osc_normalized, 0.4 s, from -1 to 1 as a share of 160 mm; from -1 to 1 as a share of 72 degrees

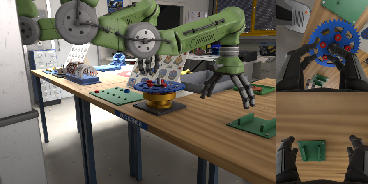R 459 -402 961, 0 0 -100, 16 99 0, 126, tips 19 -81 143, 18 80 143, -18 81 143, -18 -81 143. L 461 -57 1032, 0 1 -100, 96 27 0, 30, tips 18 23 147, 18 -23 146, -18 -23 146, -18 23 147. Base. Camera -272 -695 1183, 70 67 -25, 69 -72 -3

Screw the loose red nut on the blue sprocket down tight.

[0.000, 0.000, 0.000, 0.000, 0.000, 0.000, -1.00, 0.000, 0.000, 0.000, 0.000, 0.000, 0.000, 0.000, 0.000, 0.000, 0.000, 0.000, 0.000, -0.015, 0.000, 0.057, 0.001, -0.002, 0.649, 0.52, 0.000, 0.000, 0.000, 0.000, 0.000, 0.000, 0.000, 0.000, 0.000, 0.000, 0.000, 0.000, 0.000, 0.000, 0.000]
